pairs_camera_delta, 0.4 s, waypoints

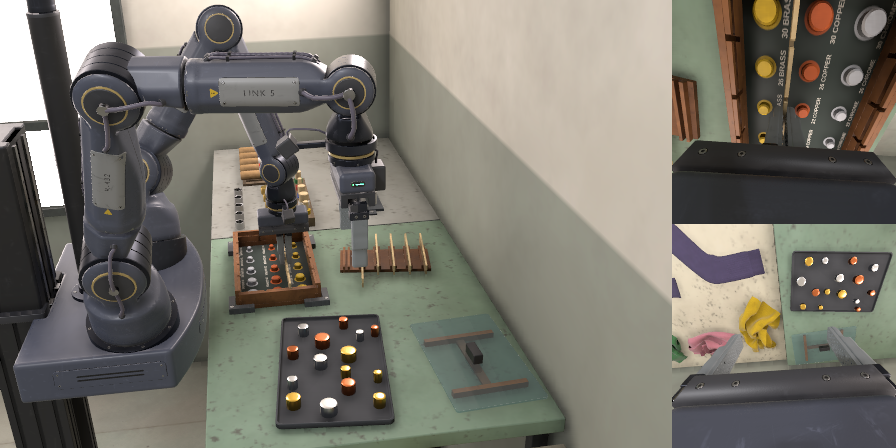R 24 21 1066, 3 90 43, -13 -42 90, 110. L -116 78 1713, 3 90 43, -99 9 -12, 3. Base. Camera 840, -3 -90 -43

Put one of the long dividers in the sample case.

R: position x=+0 y=+0 z=+0 rotation rx=+0.0 ry=+0.0 rz=-0.1 | L: position x=-1 y=+0 z=+0 rotation rx=+0.1 ry=+1.5 rz=+0.7 grip=-3 | base forward=+1 left=+0 turn_left=+0.0
